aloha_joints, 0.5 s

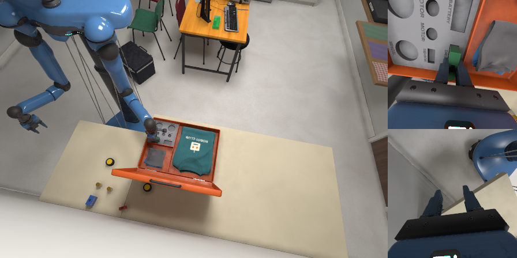R joints 17 0 111 0 -112 -77, 413 -318 139, 0 0 -100, -87 50 0, 50. L joints 47 -6 105 0 -99 -137, 297 449 68, 0 0 -100, 100 0 0, 21. Torso joints 779. Base. Camera 793 766 1377, -43 -3 -90, -18 98 5
[0.824, -0.105, 1.835, 0.001, -1.730, -2.395, 0.22, 0.295, 0.007, 1.941, -0.005, -1.947, -1.346, 0.53, 0.779, 0.000, 0.000, 0.000]

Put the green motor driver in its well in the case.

[0.824, -0.105, 1.798, 0.001, -1.693, -2.395, 0.00, 0.295, 0.007, 1.940, -0.005, -1.947, -1.346, 0.53, 0.779, 0.000, 0.000, 0.000]
